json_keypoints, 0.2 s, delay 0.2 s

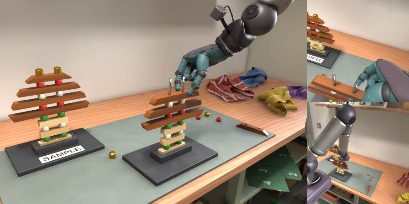R 466 55 207, 2 43 -90, 100 -5 0, 16, tips 15 25 125, 15 69 125, 6 43 69, -10 42 60, -22 40 55. Base. Camera 29 537 394, 71 -62 -33, -64 -77 4
{"arm": {"points": [463.1, 2.7, 315.3, 447.9, 55.6, 207.2, 483.5, 53.7, 207.1], "thumb": [15.3, 25.0, 124.6], "index": [15.5, 68.7, 125.4], "middle": [6.4, 42.6, 69.1], "ring": [-9.8, 41.8, 60.1], "little": [-21.8, 40.3, 54.7]}, "base": [0.0, 0.0, 0.000]}

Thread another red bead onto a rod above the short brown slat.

{"arm": {"points": [457.7, -82.0, 324.4, 455.0, -26.9, 216.2, 490.0, -37.5, 216.2], "thumb": [15.4, 24.6, 124.6], "index": [15.5, 68.3, 125.3], "middle": [6.4, 43.4, 74.0], "ring": [-9.8, 40.6, 65.5], "little": [-21.3, 38.9, 58.4]}, "base": [0.0, 0.1, 0.000]}
